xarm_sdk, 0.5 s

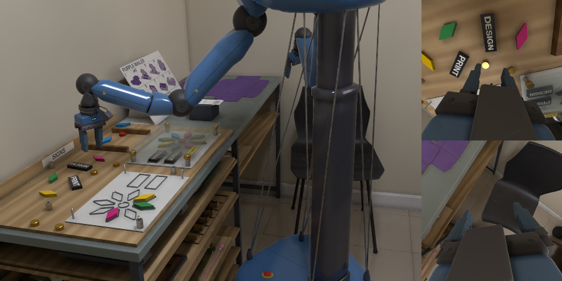R 441 -469 971, 41 -28 -87, -29 -94 17, 94. L 406 688 929, 8 3 -100, 7 -100 -3, 47. Base. Camera -1111 1428 1533, 71 -61 -35, -66 -75 -5
right.set_servo_cartesian([441.3, -469.1, 970.9, 169.2, -28.0, -12.1])
right.set_gripper_position(850)
left.set_servo_cartesian([405.7, 688.3, 928.8, -178.4, -4.9, 3.8])
left.set_gripper_position(427)
base.move(0.0, 0.0, 0.0)

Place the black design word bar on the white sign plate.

right.set_servo_cartesian([441.5, -468.9, 971.0, 169.2, -28.0, -12.1])
left.set_servo_cartesian([470.5, 711.6, 899.1, -179.9, -9.6, 19.5])
base.move(0.1, 0.0, 0.0)
